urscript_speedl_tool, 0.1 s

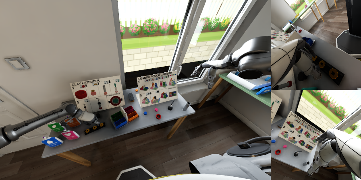R 386 326 425, 0 100 0, -22 0 98, 104, tips 9 -10 133, 25 112 135, 7 113 135, -11 113 131. L -329 689 320, 1 100 0, -100 1 1, 22, tips 15 -23 122, 17 -77 123, 6 -47 80, -11 -44 71. Camera 745, 0 69 72, 100 0 0

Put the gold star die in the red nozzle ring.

speedl(in_tool([0.000, 0.000, 0.000, 0.00, 0.00, 0.00]), a=5) # right
rq_move(0) # right
set_thumb([0.000, 0.000, 0.000]) # right
set_index([0.000, 0.000, 0.000]) # right
set_middle([0.000, 0.000, 0.000]) # right
set_ring([0.000, 0.000, 0.000]) # right
speedl(in_tool([0.002, 0.003, 0.007, -0.02, 0.00, 0.04]), a=5) # left
rq_move(200) # left
set_thumb([0.000, 0.000, 0.000]) # left
set_index([0.000, 0.000, 0.000]) # left
set_middle([0.000, 0.000, 0.011]) # left
set_ring([0.000, 0.000, 0.000]) # left
